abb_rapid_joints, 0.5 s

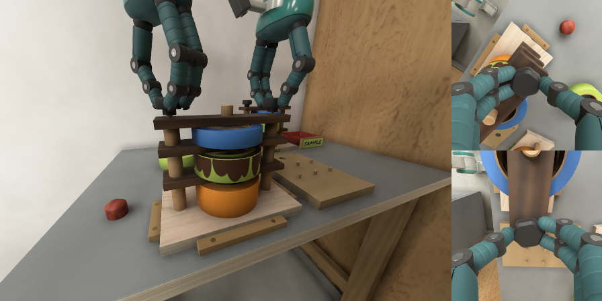R joints 108 83 -68 123 -72 93 -114, 400 -226 1015, 0 0 -100, 100 1 0, 25, tips 0 -21 145, 12 20 146, -12 21 146. L joints 137 35 -94 95 -60 77 114, 416 -56 1015, 0 0 -100, 85 53 0, 25, tips 0 21 145, 12 -21 147, -12 -21 147. Torso joints 432. Base. Head -25 18. Camera 188 -39 1011, 86 -39 -32, -42 -91 0
T_ROB_R: MoveAbsJ [108.1,82.5,-68.2,122.9,-71.8,93.0,-114.4], vmax, fine, tool0;
T_ROB_R: g_MoveTo 24.8;
T_ROB_R: Set_thumb [0.0,-21.3,145.0];
T_ROB_R: Set_index [11.5,20.5,146.2];
T_ROB_R: Set_middle [-11.5,20.6,146.5];
T_ROB_L: MoveAbsJ [137.3,34.7,-94.1,94.6,-60.5,76.5,114.3], vmax, fine, tool0;
T_ROB_L: g_MoveTo 24.8;
T_ROB_L: Set_thumb [0.0,21.2,145.1];
T_ROB_L: Set_index [11.5,-20.6,146.8];
T_ROB_L: Set_middle [-11.5,-20.8,146.5];
Set_torso [432.3];
Set_base [0.0,0.0,0.0];
Set_head [-24.5,18.5];

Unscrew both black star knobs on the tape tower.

T_ROB_R: MoveAbsJ [105.5,81.9,-64.3,122.7,-72.2,95.2,-150.0], vmax, fine, tool0;
T_ROB_R: g_MoveTo 9.8;
T_ROB_R: Set_thumb [0.0,-6.9,139.7];
T_ROB_R: Set_index [11.5,10.8,142.8];
T_ROB_R: Set_middle [-11.5,8.9,142.5];
T_ROB_L: MoveAbsJ [142.3,34.3,-100.1,94.5,-55.3,72.5,147.4], vmax, fine, tool0;
T_ROB_L: g_MoveTo 10.3;
T_ROB_L: Set_thumb [0.0,6.2,139.4];
T_ROB_L: Set_index [11.5,-9.3,143.2];
T_ROB_L: Set_middle [-11.5,-10.6,142.9];
Set_torso [431.2];
